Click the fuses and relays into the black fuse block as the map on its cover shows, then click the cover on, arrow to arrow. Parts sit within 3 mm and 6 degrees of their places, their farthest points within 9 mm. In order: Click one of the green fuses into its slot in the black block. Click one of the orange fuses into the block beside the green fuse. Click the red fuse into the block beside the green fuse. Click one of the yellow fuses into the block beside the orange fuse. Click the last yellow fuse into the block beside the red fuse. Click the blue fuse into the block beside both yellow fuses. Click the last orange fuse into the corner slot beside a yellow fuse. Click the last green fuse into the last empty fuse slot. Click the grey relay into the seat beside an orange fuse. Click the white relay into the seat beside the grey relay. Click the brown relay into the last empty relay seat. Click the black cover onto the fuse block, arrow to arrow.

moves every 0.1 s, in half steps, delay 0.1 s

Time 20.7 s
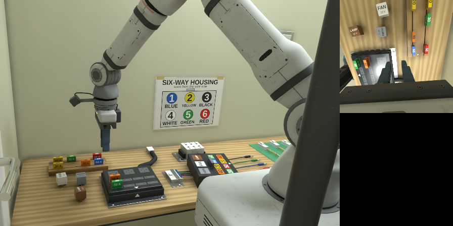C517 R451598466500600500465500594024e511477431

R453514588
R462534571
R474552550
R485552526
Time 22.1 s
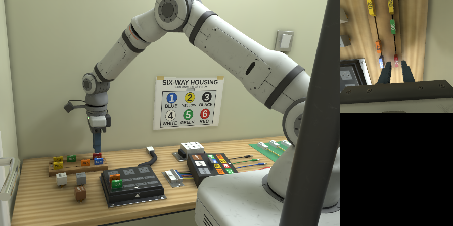C517 R442610482500600500465500593024e504494441

R500530500
R500528500
R500522500
hold
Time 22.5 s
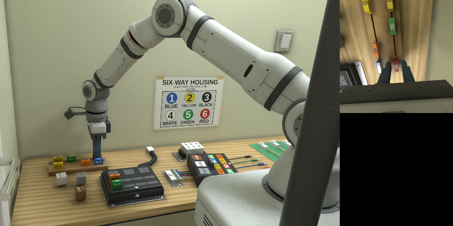C517 R442616483500600500465500593024e502497443

hold
hold
R503500499500500500476
hold
R500500500
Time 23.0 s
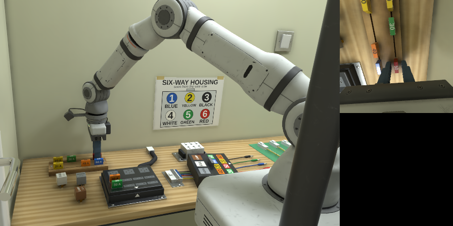C517 R442616483500600500465500593024e502498443

hold
hold
hold
hold
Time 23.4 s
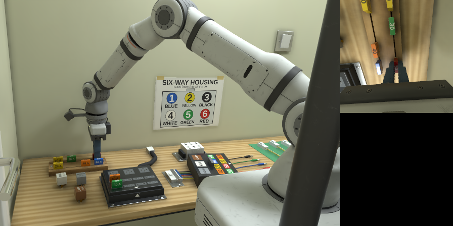C517 R442617483500600500465500593008e502498443

hold
R500486500
R500468500
R502440497
R507422492
R519414474
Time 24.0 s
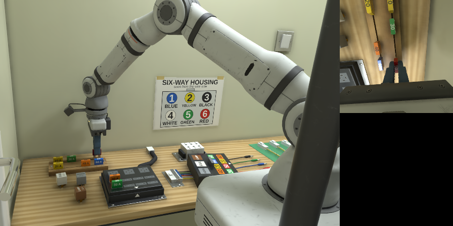C517 R442611482500600500465500593008e503494442

R535424451
R549450429
R559478416
R564494410
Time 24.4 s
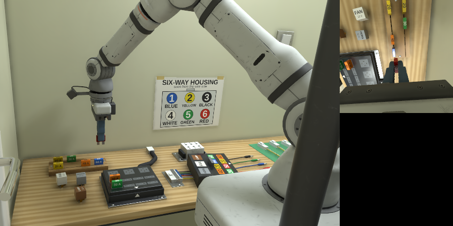C517 R449596473499600501465499594008e511479434

R565498408
R565498408
R564500410
R563504412
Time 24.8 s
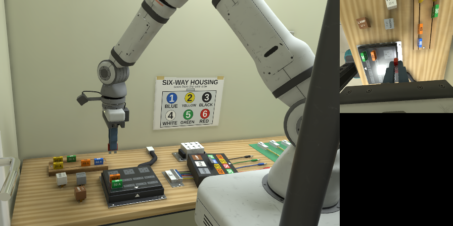C517 R464595453499600501465499594008e519466422

R562514415
R548536431499500502500
R533556454
R517556478
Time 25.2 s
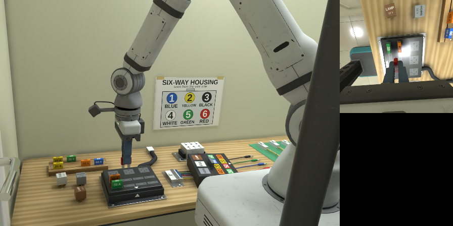C517 R474598438499600501465499594008e522462417

R507542492
R501520498
hold
R499500502
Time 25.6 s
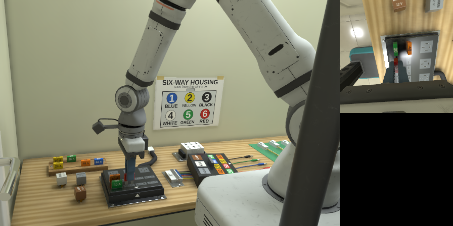C517 R476607435499600500465500594008e517466418

hold
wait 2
R500500500
R500504500
R502508501
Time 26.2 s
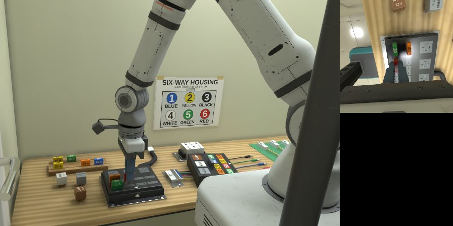C517 R476607435499600500465500594008e517466418

R502512501
R500512500
R500512500
R500512500
